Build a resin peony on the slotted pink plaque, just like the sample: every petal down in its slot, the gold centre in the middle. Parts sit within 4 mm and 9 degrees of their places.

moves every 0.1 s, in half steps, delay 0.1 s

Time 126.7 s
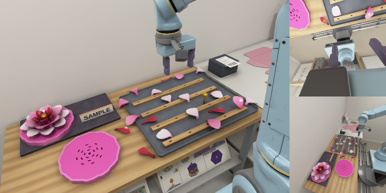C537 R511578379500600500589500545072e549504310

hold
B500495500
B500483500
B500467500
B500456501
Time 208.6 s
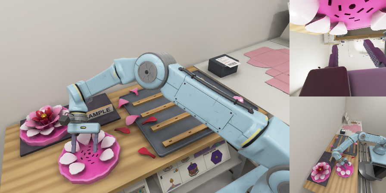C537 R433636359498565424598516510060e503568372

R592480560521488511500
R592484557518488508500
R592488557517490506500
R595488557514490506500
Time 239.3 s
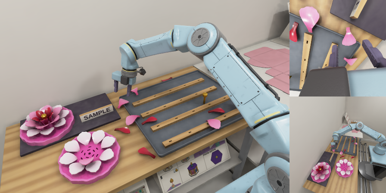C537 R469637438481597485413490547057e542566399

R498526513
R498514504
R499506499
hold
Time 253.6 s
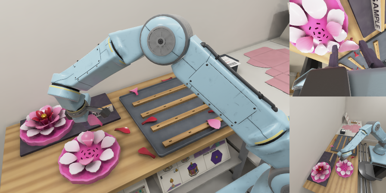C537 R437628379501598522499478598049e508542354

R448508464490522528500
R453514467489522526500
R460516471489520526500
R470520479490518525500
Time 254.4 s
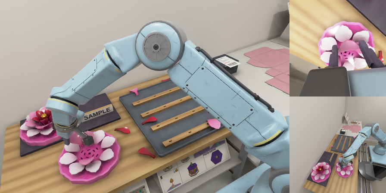C537 R421636368472595512530497595049e505545353

R499516499
hold
hold
hold
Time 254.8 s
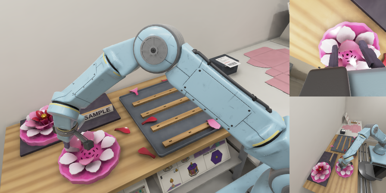C537 R421639367471595511531498595049e504547354

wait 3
R500504500500502500500
R500510500501502499500
R500512500
R500510500
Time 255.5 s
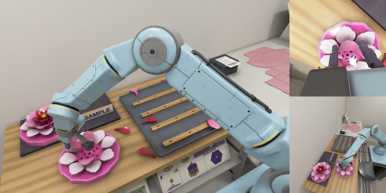C537 R421640367472595512531497595049e504548353

R500510500
R501512499
R501518499
R501522499e497512511
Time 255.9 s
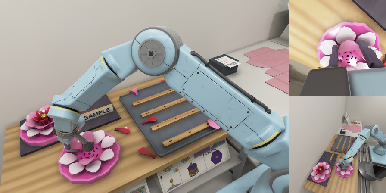C537 R421641368471595513531496595049e503548353

R504522499
hold
R506518497
hold
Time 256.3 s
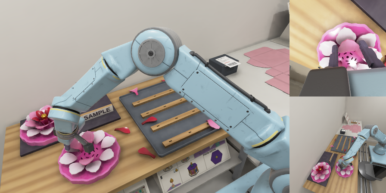C537 R420642368471595514531496595049e503549354

R506516497
R504504499
R503492500
R500486500
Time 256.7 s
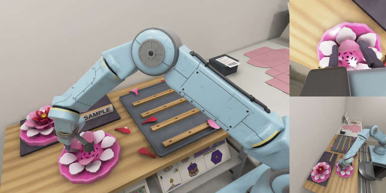C537 R421641368472595512531497595049e503549354

R499486501
R499494501
hold
hold
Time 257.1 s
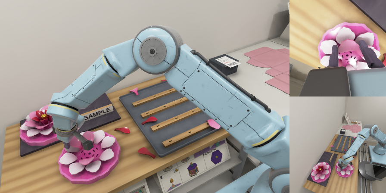C537 R420639368472595512531497595049e504548354

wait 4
R501502499500502503500
R503502497503502506500
R503504497503502506500
R503504497503502506500
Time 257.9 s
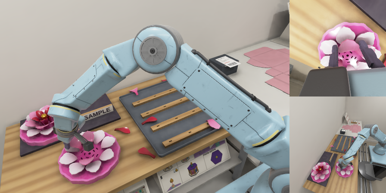C537 R421640368470594513532497595049e504547353

R501504499
R500504497
R499506499
R499506501
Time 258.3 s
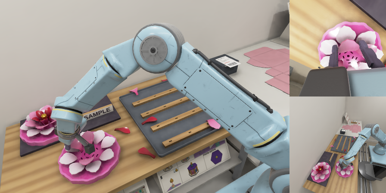C537 R421641367468594514533497594049e504546352

hold
R499502501
R500502500
R500502497
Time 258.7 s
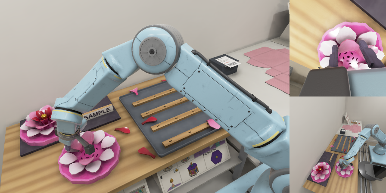C537 R421642367468594514533497594049e503547353

hold
R501502499
R503502500
hold
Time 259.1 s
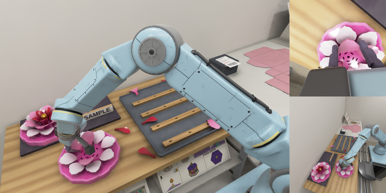C537 R421642367468593515533496594049e503547352

R500504500
R500506500
hold
hold
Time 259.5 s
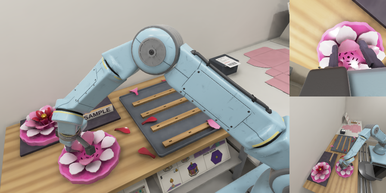C537 R421643367468594514533497594049e503547352

hold
R500504500
R500506500
R500508500
R500506500
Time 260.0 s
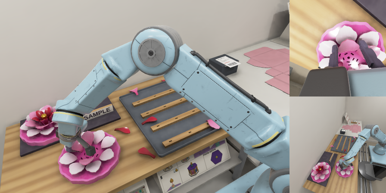C537 R421643367468594514533497594049e503548352

R500504500
hold
hold
R500502500500500500514
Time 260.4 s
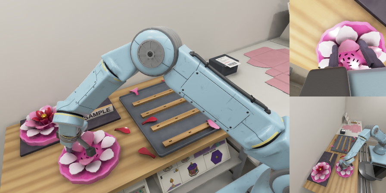C537 R421644367468594515533497594049e503548352

R500500500500500500506
R500500500
R501500501500502500500
R500498500
